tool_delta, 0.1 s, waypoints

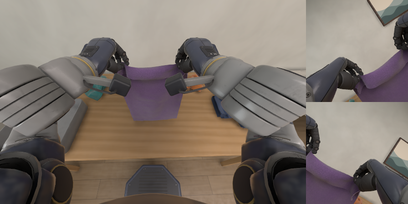R 86 184 296, -16 76 63, -5 -64 77, 0, tips 17 49 121, 20 61 127, 3 55 125, -12 50 122, -27 51 109. L -101 184 296, 16 76 63, -5 64 -77, 0, tips 16 -47 122, 30 -54 125, 4 -56 126, -12 -49 122, -27 -51 109. Base. Head 0 52. Camera 1426, 0 79 62, 100 0 0

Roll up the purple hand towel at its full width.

R500500501501500500500t503525485i499475490m501491495r500501500l500500500 L500499500499500500500t503473484i490517492m501512494r500499500l500500500 B500500500 E501500
